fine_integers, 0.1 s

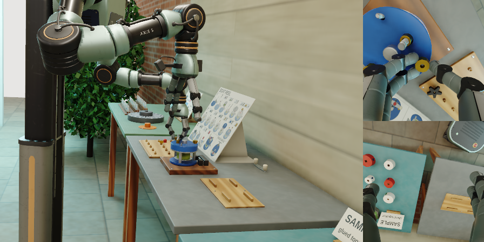R 384 -370 349, 3 0 -100, -50 87 -1, 126, tips 0 -75 146, 12 74 147, -12 74 147. L 348 336 128, 0 0 -100, -90 44 0, 13, tips 0 16 146, 12 -15 147, -12 -13 147. Base. Camera 407 -1477 519, -2 98 -18, 100 4 7
38366,-37003,34907,-8086,30092,-71,12610,0,-7494,14556,1151,7369,14672,-1151,7369,14671,34836,33637,12774,-16658,26598,16,1322,0,1637,14596,1152,-1520,14702,-1152,-1269,14684,0,0,0

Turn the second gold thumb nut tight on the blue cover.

38341,-37015,34907,-8085,30091,-72,12610,0,-7487,14559,1151,7361,14675,-1152,7361,14675,34750,33533,12793,-22598,21784,45,1903,0,1814,14583,1152,-1899,14705,-1152,-1540,14665,-1,5,2
